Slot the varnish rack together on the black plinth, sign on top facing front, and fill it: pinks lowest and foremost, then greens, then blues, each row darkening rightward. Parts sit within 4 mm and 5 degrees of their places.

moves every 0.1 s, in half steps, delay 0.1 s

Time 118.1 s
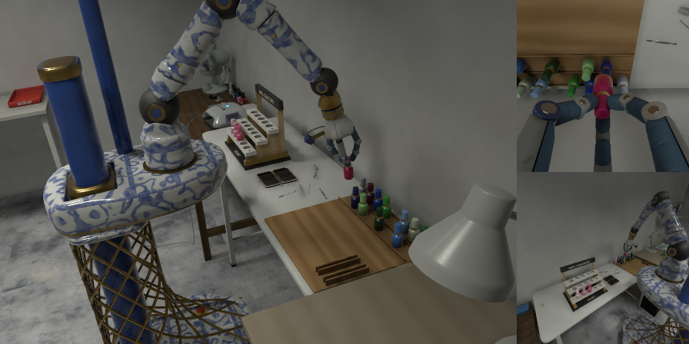C527 R548646554525597508519487597013t500485646i512507646m488507646e474527552

R440498596i486491491m514491492e463482559
R438500596500500502500e463484559
R438500596e462488553
R437500593500498504500
R437498591
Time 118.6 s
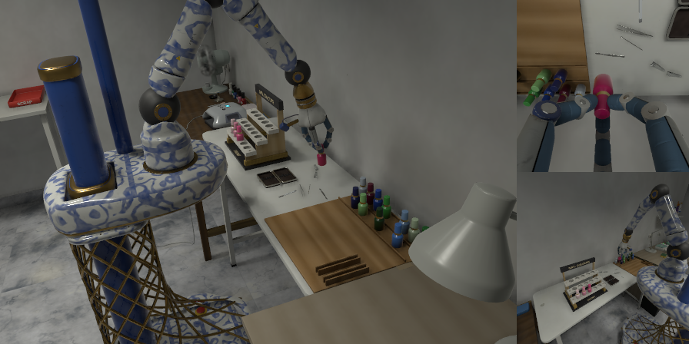C527 R531646579523597507519488597013t500485646i512507646m488507646e464523567

R435500591500500504500
R435500593
R433498591
R431498591500500502500
R429500591
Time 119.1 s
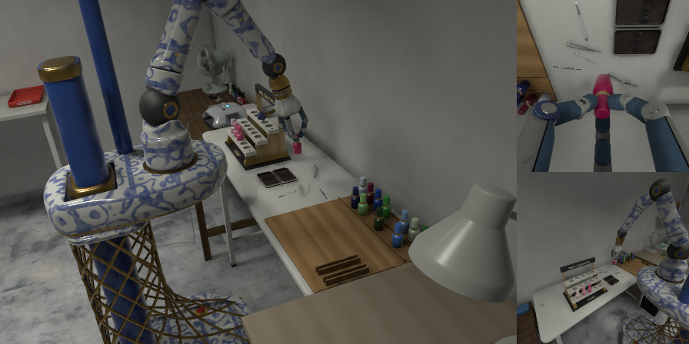C527 R514646604522597507519489598013t500485646i512507646m488507646e452522580

R431500589
R431500589500498502500
R429500589500498504500e453508542
R427498587
R425498586
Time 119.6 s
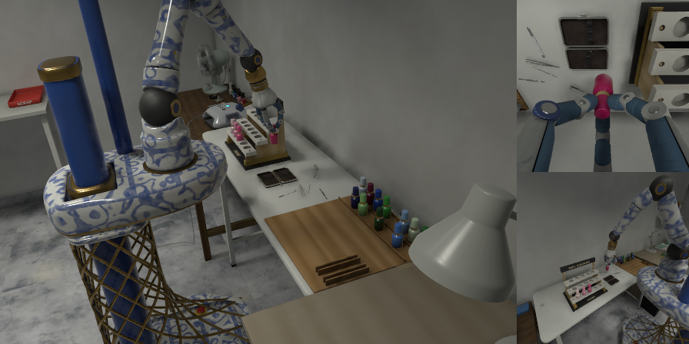C527 R495646627520598506519491598013t500485646i512507646m488507646e439524591

R427500585500500502500t500512494i487490492
R427500585
R427500585502500502500
R430506581502500502500t500508496i491493495m509494496
R445526562500500502500
